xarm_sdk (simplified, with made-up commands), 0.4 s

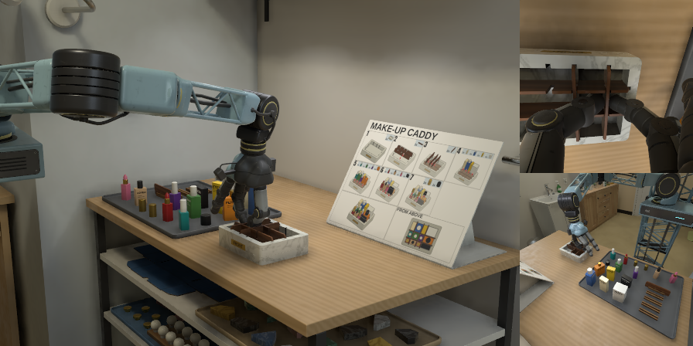R 602 -289 60, 0 15 -99, -9 99 15, 4, tips 0 -14 175, 30 103 173, 0 13 177, -30 96 176. Camera -156 -1680 544, 48 85 -22, 87 -50 -1
arm.set_servo_cartesian([602.5, -288.8, 59.6, 171.6, 0.6, -175.0])
arm.set_gripper_position(22)
arm.move_thumb(0.0, -14.4, 175.1)
arm.move_index(30.3, 103.4, 173.0)
arm.move_middle(0.0, 12.9, 177.0)
arm.move_ring(-30.3, 95.8, 175.8)

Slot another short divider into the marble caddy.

arm.set_servo_cartesian([602.5, -288.8, 61.7, 171.6, 0.6, -175.0])
arm.set_gripper_position(33)
arm.move_thumb(0.0, -16.7, 176.2)
arm.move_index(30.3, 103.4, 173.1)
arm.move_middle(0.0, 12.4, 177.1)
arm.move_ring(-30.3, 95.4, 175.9)
